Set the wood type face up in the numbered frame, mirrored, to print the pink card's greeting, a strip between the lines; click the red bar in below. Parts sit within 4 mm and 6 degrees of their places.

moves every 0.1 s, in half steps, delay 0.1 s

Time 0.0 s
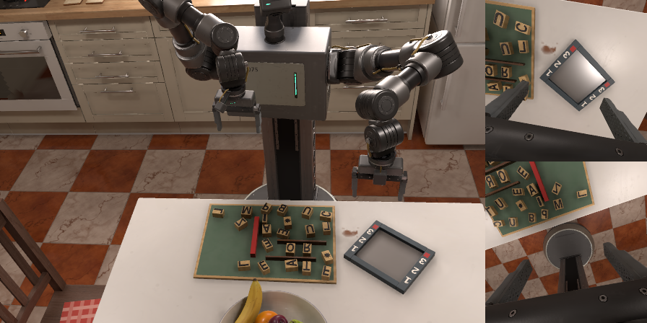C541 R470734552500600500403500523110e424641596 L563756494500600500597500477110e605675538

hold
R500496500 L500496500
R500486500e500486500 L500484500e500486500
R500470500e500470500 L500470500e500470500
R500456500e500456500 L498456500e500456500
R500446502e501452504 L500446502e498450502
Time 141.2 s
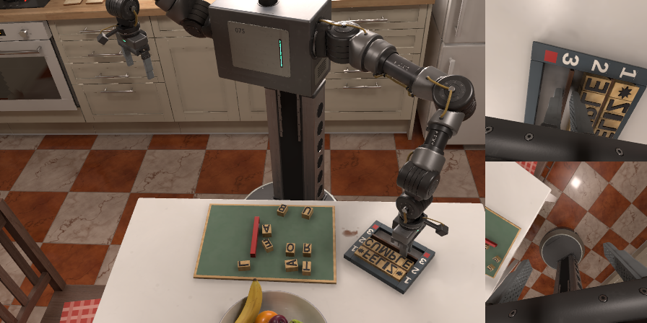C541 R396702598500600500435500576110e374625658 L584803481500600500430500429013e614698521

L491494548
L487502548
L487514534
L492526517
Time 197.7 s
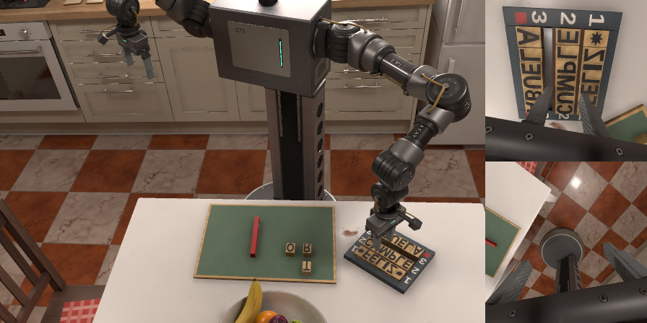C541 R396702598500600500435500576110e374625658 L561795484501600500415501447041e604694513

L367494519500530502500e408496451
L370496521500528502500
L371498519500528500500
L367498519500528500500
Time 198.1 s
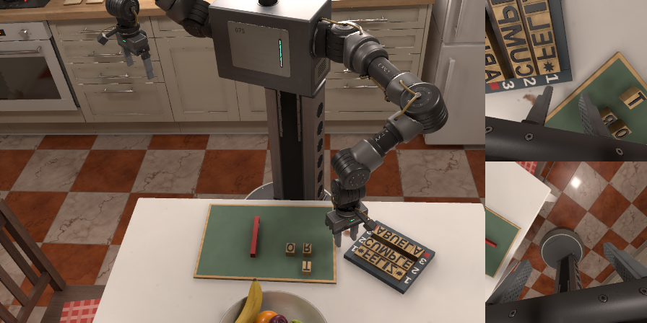C541 R396702598500600500435500576110e374625658 L535794488500600500406500466041e584694504

L369500519500528500500
L369502519500528500500e380504479
L367504519500530502500e377504486
L369506519500530502500e376506494
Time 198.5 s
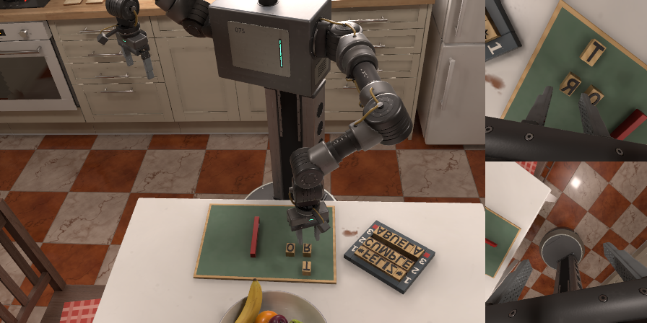C541 R396702598500600500435500576110e374625658 L508795492500600500401500485041e560695499

L373506519500528500500e377508504
L381506517500526500500e384508511
L393508516500524500500e393512516
L413510513500520502500e415510516
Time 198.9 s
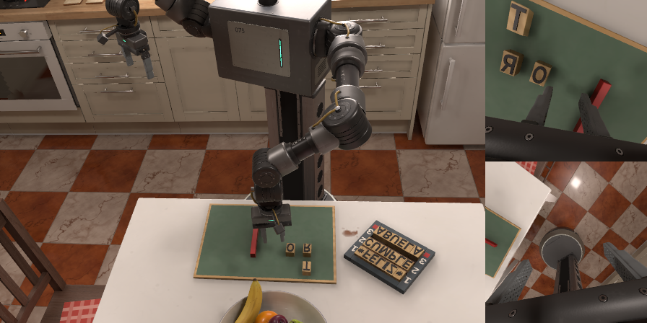C541 R396702598500600500435500576110e374625658 L484796496501600500400501504041e536697501

L433508510500514502500
L460510506498508500500
L479508505498504500500
L492504501
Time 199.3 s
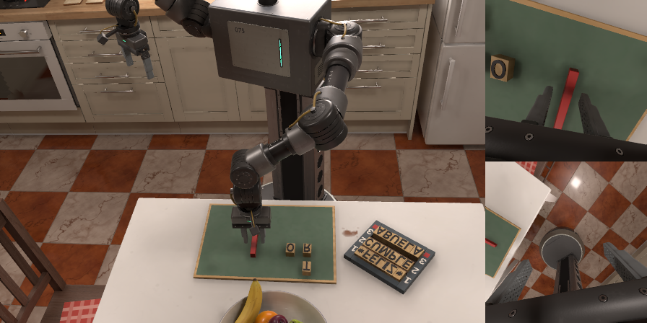C541 R396702598500600500435500576110e374625658 L474798497501600500401501511041e526698504

hold
hold
hold
L500512500500502500500
L500522500
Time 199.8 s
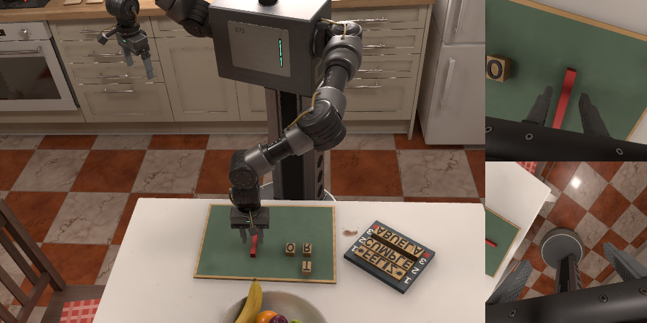C541 R396702598500600500435500576110e374625658 L474799497500600500401500512041e526699504

L500526500
L500520500
hold
L502504500
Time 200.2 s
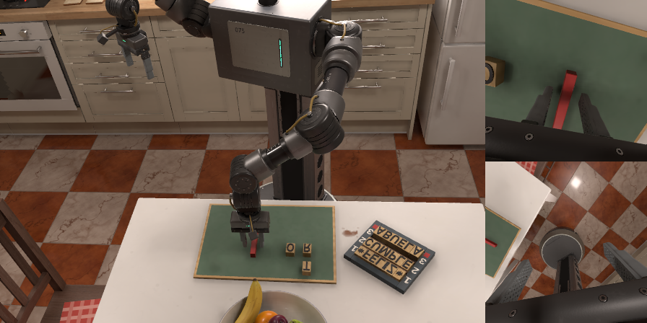C541 R396702598500600500435500576110e374625658 L474803497500600500401500512041e525702505

hold
hold
L500500500500500500470
hold
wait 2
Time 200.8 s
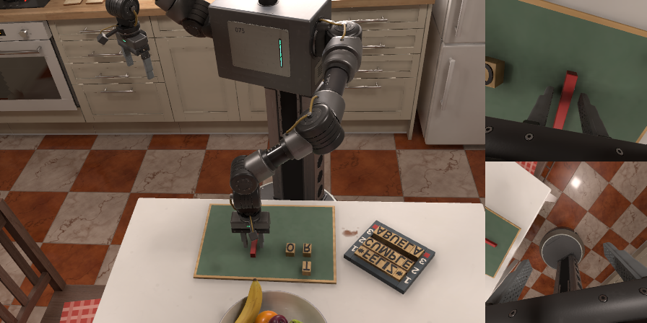C541 R396702598500600500435500576110e374625658 L474803497500600500401500512024e525702505

hold
hold
L500494500
L500484500500500500495
